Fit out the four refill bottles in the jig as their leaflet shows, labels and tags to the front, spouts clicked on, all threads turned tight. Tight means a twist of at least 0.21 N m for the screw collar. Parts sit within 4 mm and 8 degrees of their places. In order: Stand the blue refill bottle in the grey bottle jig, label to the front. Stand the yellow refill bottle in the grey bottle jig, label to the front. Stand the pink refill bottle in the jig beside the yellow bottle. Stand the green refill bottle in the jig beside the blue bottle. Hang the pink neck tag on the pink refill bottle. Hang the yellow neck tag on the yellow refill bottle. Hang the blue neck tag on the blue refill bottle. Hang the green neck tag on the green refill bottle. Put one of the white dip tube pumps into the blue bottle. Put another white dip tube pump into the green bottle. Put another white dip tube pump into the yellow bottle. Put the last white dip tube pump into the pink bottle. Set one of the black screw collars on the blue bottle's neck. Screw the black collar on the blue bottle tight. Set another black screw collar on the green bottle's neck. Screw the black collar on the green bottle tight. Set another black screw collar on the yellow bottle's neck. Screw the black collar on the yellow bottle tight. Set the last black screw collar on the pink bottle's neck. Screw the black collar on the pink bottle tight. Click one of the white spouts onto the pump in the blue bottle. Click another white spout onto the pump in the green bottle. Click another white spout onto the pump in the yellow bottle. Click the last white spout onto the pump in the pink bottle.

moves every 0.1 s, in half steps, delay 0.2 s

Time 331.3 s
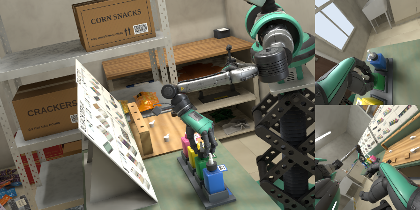C520 R568631666546501411411500454051t515514624i524580626m506580625r490540566l479539560e651648722 L508645522501600500427501569024t516474624i524435626m506434625r491460562l479461556e573586535

L503500501500598500500t501476492l500500498
L502500499500610500500t500474491i498512496m500513495r500499497l500500498e590478482
L502500499500612500500t500471490i498514495m500514494l500500498
L499500498500612500500r500499498e598480493
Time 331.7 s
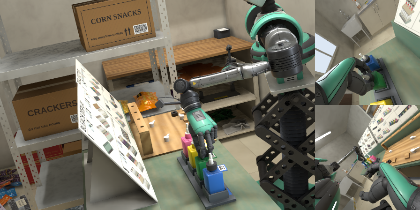C520 R568631666546501411411500454051t515514624i524580626m506580625r490540566l479539560e651648722 L508645522501600499471501596024t517474624i524435625m505434625r490460559l479460554e581584532

L501498497498612501500r499499499l500499499
L501500497500612500500r499499499l500499499
L504502499500610500500
L502500499500602500500
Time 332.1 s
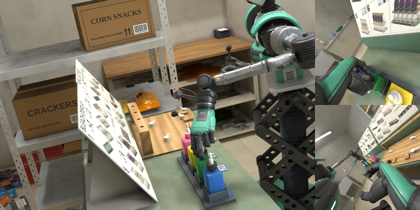C520 R568631666546501411411500454051t515514624i524580626m506580625r490540566l479539560e651647722 L508645522501600499555501583024t516474624i524436625m505434625r490459557l478459552e604578531

L501502497503594501500m501515494r500498499l500499499e532466511
L500502496503586501500e510464509
L502502493501578502500
L500502496501572502500
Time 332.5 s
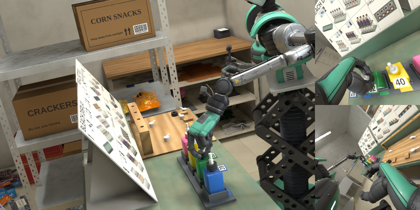C520 R568631666546501411411500454051t515514624i524580626m506580625r490540566l479539560e651647722 L508646522501600499593499537024t516474624i524436625m506434625r490457556l478458551e612574533

L500502496502574499500
L499502496502580499500
L499502498502588499500
L499502498502598499500
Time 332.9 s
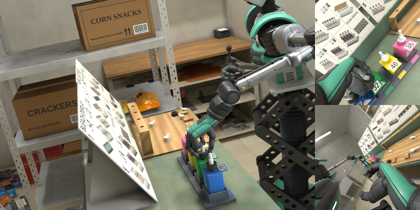C520 R568631666546501411411500454051t515514624i524580626m506580625r490540566l479539560e651648722 L509646522501600498599499485024t516474624i524436625m507434625r490457556l478458551e611574533

L497502499502606499500
L497502499502612499500
L497502499502612499500
L500502500501596497500
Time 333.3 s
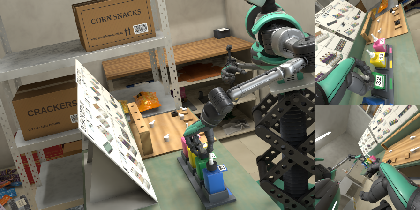C520 R568631666546501411411500454051t515514624i524580626m506580625r490540566l479539560e651648722 L508645522499600499567500425024t516474624i524436625m507434625r490457556l478458551e601582531

L503502501501574497500
L502502499501544497500
Lt497471489m499514494
hold
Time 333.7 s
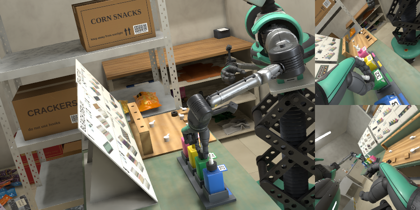C520 R568631666546501411411500454051t515514624i524580626m506580625r490540566l479539560e651648722 L508645522498600501512501401024t519474624i524436625m507435625r490457556l478458551e583585532

hold
L502502499499512498500
L501502502499526498500t494472490
L501502502499532498500
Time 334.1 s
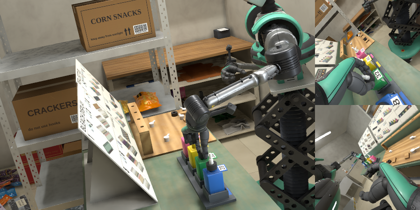C520 R568631666546501411411500454051t515514624i524580626m506580625r490540566l479539560e651648722 L509645522499600501506501400023t519473624i524435625m506435625r490457556l478458551e579585533

L502502499499530498500
L502502499499522498500
Lt492472489
hold
